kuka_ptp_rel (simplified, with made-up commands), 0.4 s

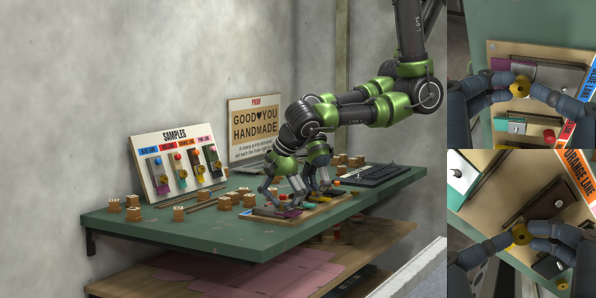R joints -62 22 60 37 -78 93, 277 265 33, 5 -3 -100, 79 -61 6, 16, tips 0 -18 128, 12 15 130, -12 16 129. L joints 57 -18 106 32 -70 116, 278 446 33, -7 1 -100, 100 0 -7, 17, tips 0 18 128, 12 -15 129, -12 -17 130. Torso joints 816. Base. Camera -493 1823 435, 56 -81 -16, -82 -57 -1

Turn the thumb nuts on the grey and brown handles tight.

R: PTP_REL {A1 -3.86, A2 -5.47, A3 7.66, A4 -21.73, A5 20.75, A6 51.89}
R: GRIP(1.1)
R: SET_thumb({thumb_x 0.0, thumb_y 0.9, thumb_z -0.6})
R: SET_index({index_x 0.0, index_y -1.3, index_z 0.0})
R: SET_middle({middle_x 0.0, middle_y -1.4, middle_z -1.0})
L: PTP_REL {A1 -0.69, A2 6.75, A3 -5.93, A4 -2.14, A5 -27.19, A6 -36.39}
L: GRIP(1.9)
L: SET_thumb({thumb_x 0.0, thumb_y -2.5, thumb_z -1.5})
L: SET_index({index_x 0.0, index_y 1.4, index_z -0.7})
L: SET_middle({middle_x 0.0, middle_y 1.3, middle_z -0.2})
